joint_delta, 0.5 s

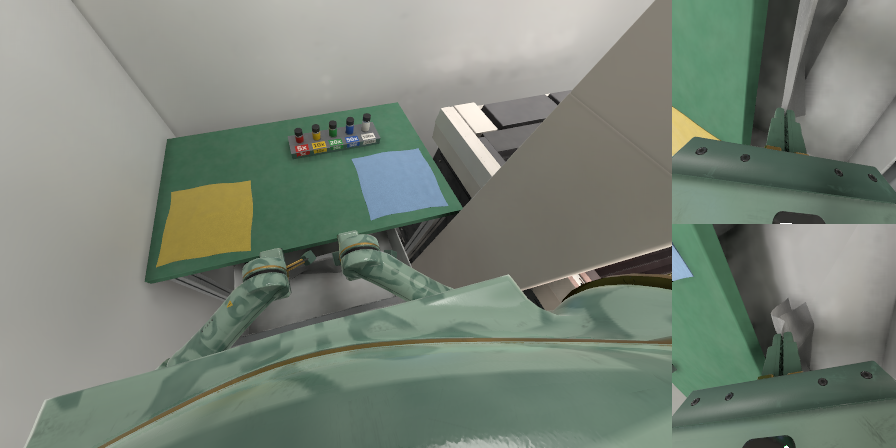R joints 5 17 -45 117 26 -107 -8, 345 -100 755, 39 -1 -92, -92 0 -39, 2. L joints 9 18 -51 115 28 -108 -2, 345 84 753, 39 1 -92, -92 0 -39, 2. Torso joints 335. Base. Camera 130 -16 1352, 46 -12 -88, -24 -97 0

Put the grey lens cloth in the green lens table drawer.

R467486515492549456501498 L467488516492554460502498 B500500500
